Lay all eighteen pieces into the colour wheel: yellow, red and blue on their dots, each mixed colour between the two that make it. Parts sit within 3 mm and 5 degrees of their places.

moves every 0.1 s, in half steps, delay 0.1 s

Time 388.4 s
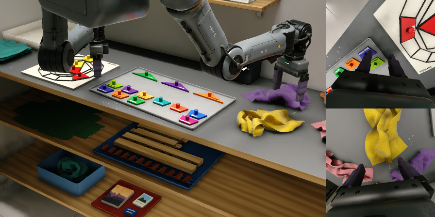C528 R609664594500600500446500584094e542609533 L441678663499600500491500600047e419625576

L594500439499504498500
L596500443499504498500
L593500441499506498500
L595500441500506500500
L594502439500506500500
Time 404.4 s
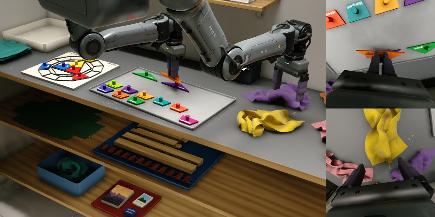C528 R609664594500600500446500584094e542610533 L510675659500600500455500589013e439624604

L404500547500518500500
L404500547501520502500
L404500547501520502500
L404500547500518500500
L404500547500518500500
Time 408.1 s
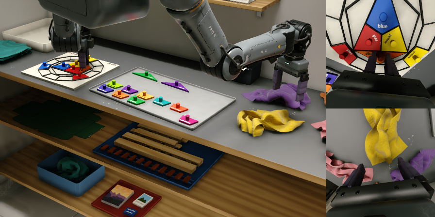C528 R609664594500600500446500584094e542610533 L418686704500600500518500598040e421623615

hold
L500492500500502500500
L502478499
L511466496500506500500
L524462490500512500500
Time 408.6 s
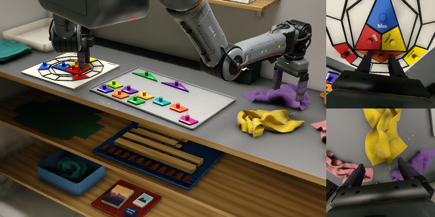C528 R609664594500600500446500584094e542610533 L419682704500600500519500598047e422624614

L545472482500516500500
L567488473500520500500
L581498466500524500500
L590502462498526501500
L597502462498526501500
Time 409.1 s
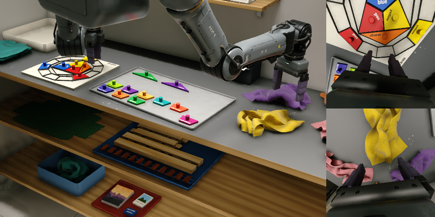C528 R609664594500600500446500584094e542610533 L433677698500600501535500594047e426625609

L597500463500524500500
L597500462499524498500
L597500462499524498500
L597500462500524500500
L597500462500524500500
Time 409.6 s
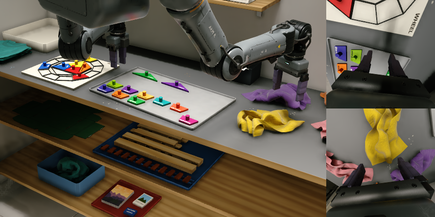C528 R609664594500600500446500584094e542610533 L459678688500600500556500583047e430625604

L597502462499524498500
L597500462499524498500
L597500462500524500500
L597500462500526500500
L595500462499524498500
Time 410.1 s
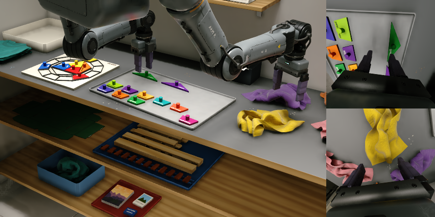C528 R609664594500600500446500584094e542610533 L486678677499600500574500567047e435625604

L597500462499524498500
L591506464500524500500
L579514471500522500500
L559520476499520498500
L541520484499514498500
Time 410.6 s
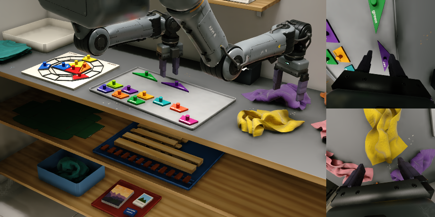C528 R609664594500600500446500584094e542610533 L511679667499600500587501549047e444622610

L522514489500508500500
L509506496
hold
hold
hold
hold
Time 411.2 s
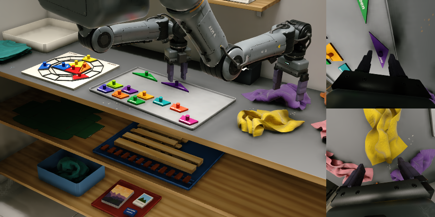C528 R609664594500600500446500584094e542610533 L517682665499600500591500542047e446621612

L500518500499500498460e496502495
L498534501500500500460
L497528499500500500460
L501510502
L501504502500500500465
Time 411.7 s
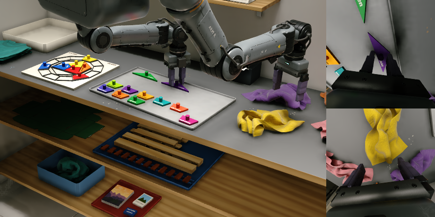C528 R609664594500600500446500584094e542610533 L517687665500600500591500542028e446621612

hold
hold
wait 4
L497486499500498500500
L496468500500496500500
L493458503500488500500
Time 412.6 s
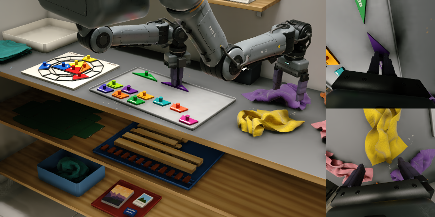C528 R609664594500600500446500584094e542610533 L517686665500600500590500543013e445621611

L484456504500478500500
L472464505500470500500
L460474507500464500500
L453486512500462500500
L449496514500462500500
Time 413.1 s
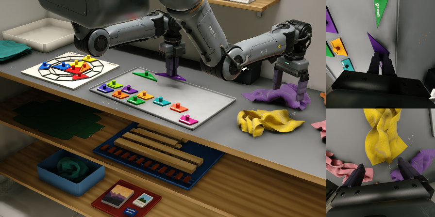C528 R609664594500600500446500584094e542610533 L511676666500600500579500562013e443623607

L447500513499462503500
L449500512499462503500
L449500512500462500500
L449500512502462499500
L449502512500464500500
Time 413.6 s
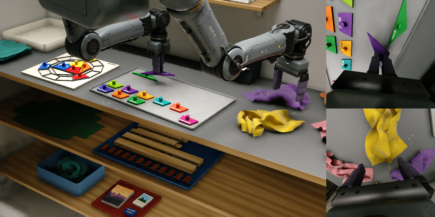C528 R609664594500600500446500584094e542610533 L495676670500600500548500588013e434625602

L449500512500464500500
L451500511500462500500
L449500512501462502500
L447500513501462502500
L447500513500462500500
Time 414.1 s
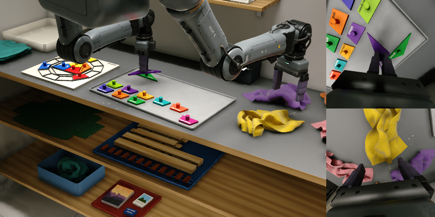C528 R609664594500600500446500584094e542610533 L483676673500600500517500599013e430626599

L449500512500462500500
L451500511500464500500
L449500512500464500500
L449500512500462500500
L449500512498462501500
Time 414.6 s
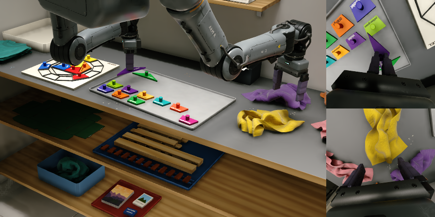C528 R609664594500600500446500584094e542610533 L467676676500600500477500597013e425627595

L449500512500462500500
L449500512501462502500
L449500512501462502500
L449500512500464500500
L449500512500464500500
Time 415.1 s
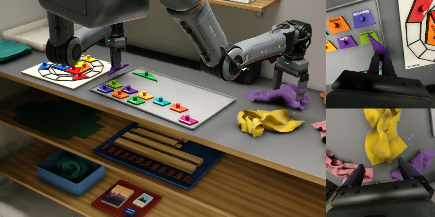C528 R609664594500600500446500584094e542610533 L452676680500600500444500583013e422627594

L449500512500462500500
L449500514500462500500
L449500512500462500500
L449500512501462502500
L449500512501462502500
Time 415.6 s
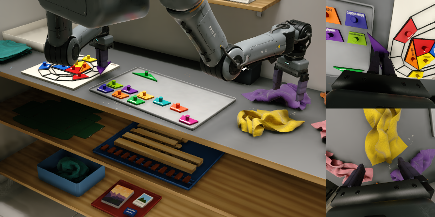C528 R609664594500600500446500584094e542610533 L438676683500600500418500557013e420627595

L449500512500462500500
L449500512500464500500
L449500512500464500500
L449500512500462500500
L449500512500462500500
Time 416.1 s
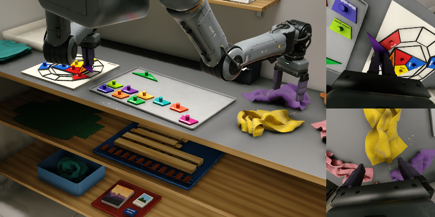C528 R609664594500600500446500584094e542610533 L424676686500600500403500524013e419626597

L449500512501462502500
L449500512501462502500
L449500512498462501500
L449498514500464500500
L449498514500464500500
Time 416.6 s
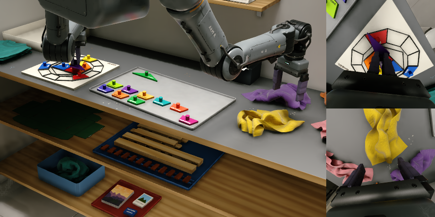C528 R609664594500600500446500584094e542610533 L409676689500600500401500488013e417626602

L451500511500462500500
L454502510500464500500
L461504509500468500500
L473510507501474502500
L484514504501482502500
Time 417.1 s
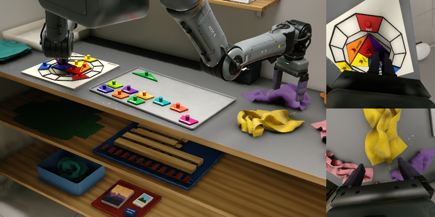C528 R609664594500600500446500584094e542610533 L398676692500600500409500458013e415625606

L494512500
L498504501500498500500
hold
hold
hold
L499516498
